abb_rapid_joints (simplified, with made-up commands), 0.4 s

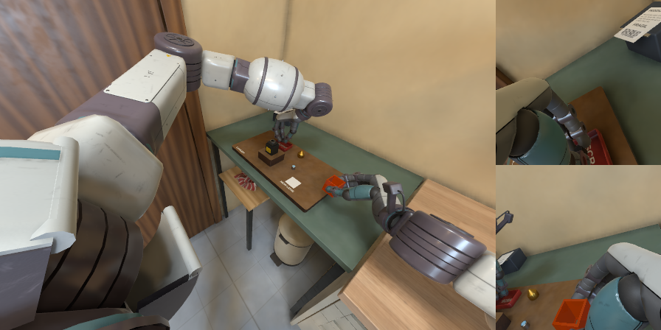R joints 105 35 -93 126 21 -50 134, 615 176 93, 1 82 -57, 100 -1 0, 34, tips 22 29 154, 30 83 154, 6 83 155. L joints 136 57 -120 97 69 -102 133, 723 505 56, -1 5 -100, 12 -99 -5, 4, tips 22 -45 153, 34 -70 155, 9 -70 154. Torso joints 428. Base. Camera 189 68 478, 45 60 -66, 80 -60 0
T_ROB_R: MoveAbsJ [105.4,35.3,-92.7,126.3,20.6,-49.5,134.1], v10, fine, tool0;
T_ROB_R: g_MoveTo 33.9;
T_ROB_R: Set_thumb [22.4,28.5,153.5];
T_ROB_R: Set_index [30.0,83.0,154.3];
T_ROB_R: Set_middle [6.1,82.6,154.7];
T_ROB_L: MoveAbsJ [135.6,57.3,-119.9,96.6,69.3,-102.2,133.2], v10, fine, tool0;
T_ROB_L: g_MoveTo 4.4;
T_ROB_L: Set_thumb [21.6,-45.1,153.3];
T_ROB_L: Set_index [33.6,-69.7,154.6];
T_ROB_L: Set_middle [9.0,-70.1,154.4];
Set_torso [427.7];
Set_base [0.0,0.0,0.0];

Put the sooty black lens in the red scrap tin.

T_ROB_R: MoveAbsJ [105.5,35.3,-92.7,126.3,20.6,-49.5,134.1], v10, fine, tool0;
T_ROB_R: g_MoveTo 19.3;
T_ROB_R: Set_thumb [24.8,57.7,146.0];
T_ROB_R: Set_index [29.5,63.4,148.2];
T_ROB_R: Set_middle [6.4,72.0,150.8];
T_ROB_L: MoveAbsJ [134.3,56.9,-119.7,96.1,69.1,-101.6,134.5], v30, fine, tool0;
T_ROB_L: g_MoveTo 0.0;
T_ROB_L: Set_thumb [22.6,-55.7,150.2];
T_ROB_L: Set_index [32.2,-63.7,152.6];
T_ROB_L: Set_middle [8.7,-64.4,152.0];
Set_base [0.3,0.1,0.0];
